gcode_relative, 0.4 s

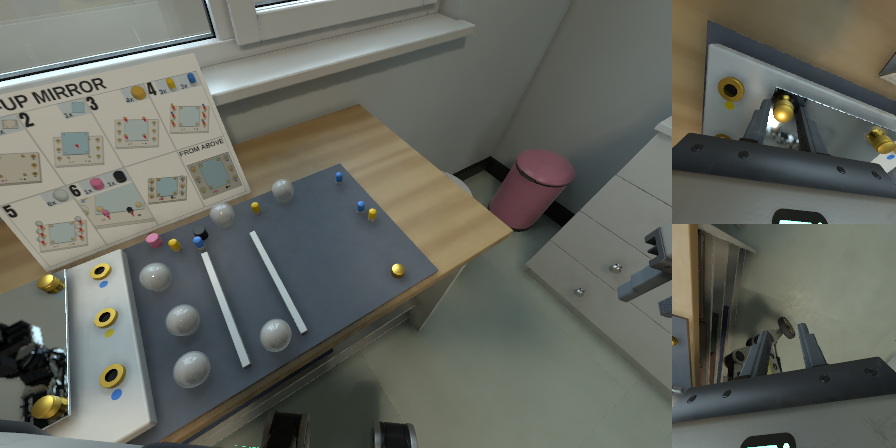R 301 -384 155, 0 0 -100, -38 -92 0, 36. L 209 643 65, 0 0 -100, 69 -72 0, 34. Base. Head 5 52. Camera 115 6 509, 61 5 -79, 8 -100 0

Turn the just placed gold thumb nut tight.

T2 G91 G1 X0.1 Y0.4 Z0.1 A0.0 B0.0 C46.1 S34.1
